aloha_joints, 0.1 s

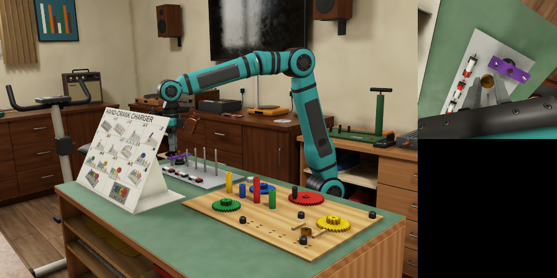R joints 20 10 93 1 77 -154, 709 -239 92, 0 1 -100, -72 -69 -1, 24. Camera 1468 1043 446, -58 -79 -22, -80 60 -4
[0.357, 0.168, 1.631, 0.011, 1.344, -2.694, 0.22]

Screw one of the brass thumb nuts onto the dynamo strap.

[0.396, 0.182, 1.630, 0.003, 1.336, -2.766, 0.00]
